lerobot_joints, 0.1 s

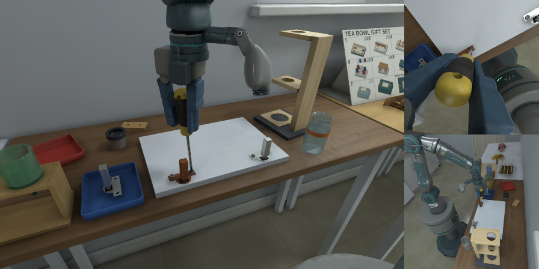R joints -4 7 120 0 52 -122, 441 30 152, 0 1 -100, -82 -58 0, 26. Torso joints 55. Base. Camera 88 210 378, 73 -43 -53, -50 -86 1
{"j1.pos": -3.9, "j2.pos": 7.3, "j3.pos": 120.4, "j4.pos": 0.5, "j5.pos": 52.5, "j6.pos": -121.7, "grip.pos": 29, "t1.pos": 55.1, "forward.pos": 0.0, "left.pos": 0.0, "turn_left.pos": 0.0}

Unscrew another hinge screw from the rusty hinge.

{"j1.pos": -4.0, "j2.pos": 7.4, "j3.pos": 120.7, "j4.pos": -0.2, "j5.pos": 51.9, "j6.pos": -153.2, "grip.pos": 21, "t1.pos": 54.9, "forward.pos": 0.1, "left.pos": -0.1, "turn_left.pos": 0.0}
